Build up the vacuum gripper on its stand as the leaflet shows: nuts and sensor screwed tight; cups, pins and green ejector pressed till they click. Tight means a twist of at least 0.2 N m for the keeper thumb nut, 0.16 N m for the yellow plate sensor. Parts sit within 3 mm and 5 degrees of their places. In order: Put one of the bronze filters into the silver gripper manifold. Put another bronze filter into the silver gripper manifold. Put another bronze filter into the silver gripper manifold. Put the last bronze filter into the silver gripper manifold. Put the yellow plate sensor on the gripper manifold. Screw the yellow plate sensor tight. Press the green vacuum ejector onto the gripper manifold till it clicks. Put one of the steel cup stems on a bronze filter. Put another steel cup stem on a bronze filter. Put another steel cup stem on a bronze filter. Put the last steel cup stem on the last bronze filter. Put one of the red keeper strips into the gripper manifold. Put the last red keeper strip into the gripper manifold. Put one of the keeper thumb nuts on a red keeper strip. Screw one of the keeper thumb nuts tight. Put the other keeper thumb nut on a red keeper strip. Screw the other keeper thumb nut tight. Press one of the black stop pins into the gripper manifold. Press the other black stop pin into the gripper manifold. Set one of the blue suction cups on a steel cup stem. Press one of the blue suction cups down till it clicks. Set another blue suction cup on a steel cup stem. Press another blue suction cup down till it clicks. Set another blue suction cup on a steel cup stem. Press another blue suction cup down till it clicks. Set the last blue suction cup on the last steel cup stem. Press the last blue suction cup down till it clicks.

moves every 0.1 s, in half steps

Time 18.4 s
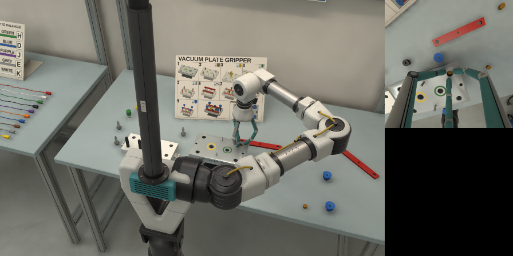C543 R541788532499600500538500408021t500484699i515509699m485509699e601716467

hold
Ri501500500
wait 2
R510478488t500499500
R524462476t500497500i502501500m498501500
R553464452
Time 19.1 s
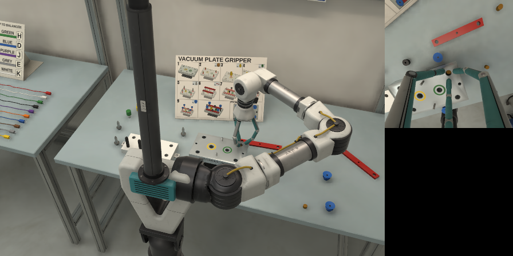C543 R542787531500600500538500408024t500482699i516509699m484509699e602715465

R581482429501502498500m498501500
R601510412e546520366
R607534406e542528354
R602558408e532536357
